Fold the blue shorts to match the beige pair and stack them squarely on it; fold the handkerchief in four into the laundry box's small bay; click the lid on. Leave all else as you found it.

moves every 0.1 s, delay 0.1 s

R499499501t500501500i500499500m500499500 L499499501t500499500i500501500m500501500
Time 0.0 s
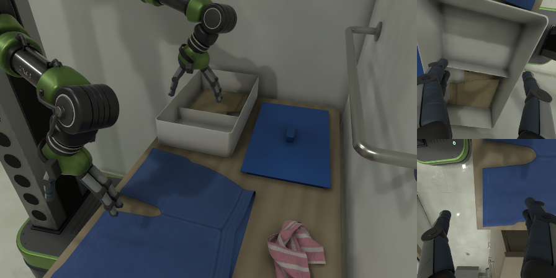C535 R440616358500600500598500481126t500425646i512574647m488574647e392535405 L492609460500600500402500519126t500575645i512426647m488426647e440524499

R500500504500502499500t500509500i500491500m500491500 L500499501499497499500t500491500i500509500m500509500
R502500509499504498500t500512500i500488500m500488500 L501499501498492498500t500488500i500512500m500512500
R504501515499507496500t500511500i500489500m500489500 L501499501496488496500t500489500i500511500m500511500
R505501518499508495500t500510499i500490499m500490499 L502499501496485495500t500489500i500511500m500511500
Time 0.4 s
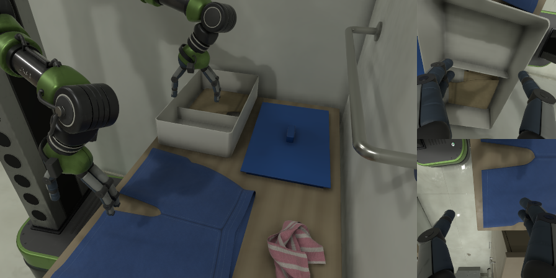C535 R441616360502600499597498477109t500436646i512562647m488562647e391536407 L492609460502600498401502511109t500564646i512438647m488438647e438526501

R505500520500509495500t500511500i500489500m500489500 L502499501495484494500t500489500i500511500m500511500
R505499520500510495500t500511500i500489500m500489500 L502499501495483494500t500489500i500511500m500511500
R505499522500511496500t500512500i500488500m500488500 L503499501495482494500t500489500i500511500m500511500
R506500522500511495500t500511500i500489500m500489500 L504499500495481494500t500489500i500511500m500511500
